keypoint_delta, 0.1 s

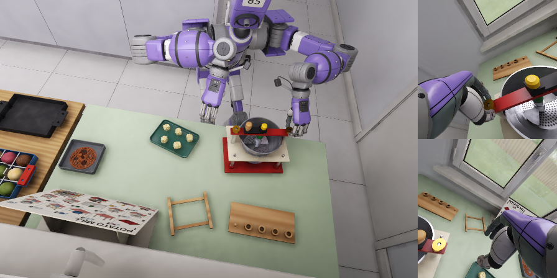R 70 731 565, 0 100 0, -32 0 -95, 47, tips 15 16 124, 21 77 125, 4 77 125, -13 78 122. L 373 810 564, 0 100 0, -20 0 98, 21, tips 15 -30 123, 20 -67 125, 4 -66 124, -13 -64 121. Base. Camera 1034, 6 85 53, 100 -7 0

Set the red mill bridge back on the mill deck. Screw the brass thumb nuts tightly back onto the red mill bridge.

R500500500501501503498501495t500499500i500500500m500500500r500500500 L500500501515500484483500515t501484495i500511497m500502499r500502500 B500500500
